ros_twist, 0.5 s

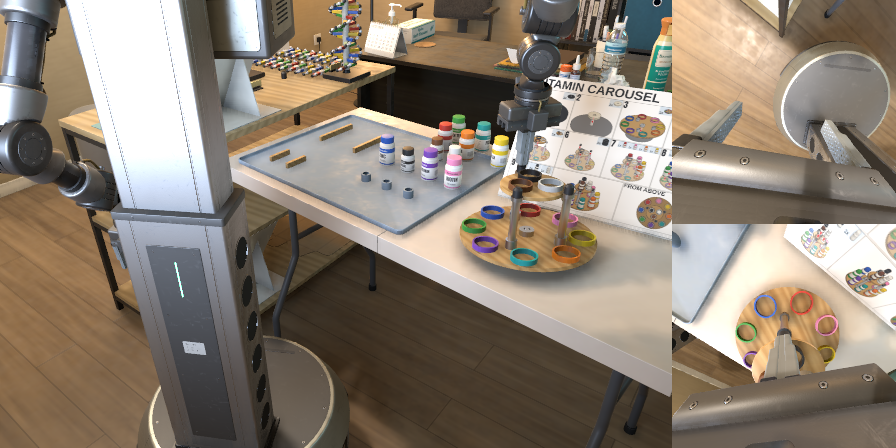R 166 -631 891, 1 0 -100, 36 -93 1, 0. L 95 249 583, 8 -3 -100, -13 -99 2, 110. Base. Camera -934 -457 1373, 84 17 -51, 18 -98 -3

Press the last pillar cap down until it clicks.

right_twist: {linear: {x: 0.000, y: -0.001, z: -0.018}, angular: {x: 0.00, y: 0.00, z: 0.00}}
right_gripper: {position: 0.000}
left_twist: {linear: {x: 0.000, y: 0.000, z: 0.000}, angular: {x: 0.00, y: 0.00, z: 0.00}}
left_gripper: {position: 0.110}
cmd_vel: {linear: {x: 0.000, y: 0.000}, angular: {z: 0.000}}
